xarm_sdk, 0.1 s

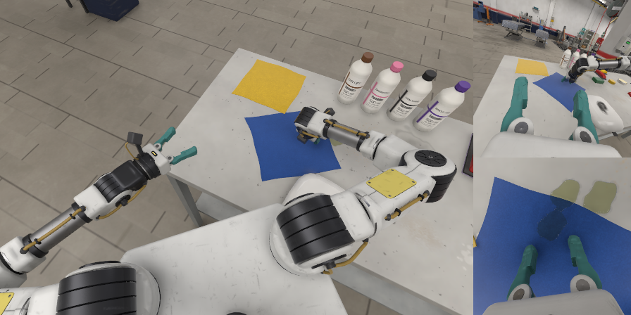R 414 -434 17, 22 -38 -90, -86 -51 0, 49. L 380 4 237, 46 -89 -7, -89 -46 2, 72. Camera 4 -20 773, 47 -15 -87, -31 -95 0
right.set_servo_cartesian([414.1, -433.7, 17.3, -179.9, -26.0, -59.5])
right.set_gripper_position(579)
left.set_servo_cartesian([380.3, 4.3, 236.7, 161.4, -85.8, -43.9])
left.set_gripper_position(850)

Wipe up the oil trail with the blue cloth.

right.set_servo_cartesian([406.8, -476.1, 14.6, -180.1, -27.5, -59.4])
right.set_gripper_position(578)
left.set_servo_cartesian([380.6, 3.9, 236.7, 162.2, -85.8, -44.7])
